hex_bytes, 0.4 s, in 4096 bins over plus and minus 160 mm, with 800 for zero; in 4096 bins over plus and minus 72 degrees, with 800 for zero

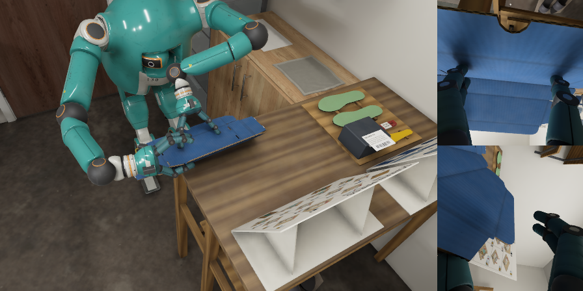R -38 699 593, 94 0 33, -9 -96 25, 73, tips 0 -45 146, 12 45 147, -12 45 147. L -13 833 780, 38 64 -67, 84 6 53, 126, tips 0 76 146, 12 -74 147, -12 -74 147. Base. Camera 1716, 5 74 67, 100 -7 0

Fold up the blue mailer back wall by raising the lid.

ABDA447B78779588136F88008008008008008008008008007F97FC7F58027B68031058007F37F2800800800800800800800800800
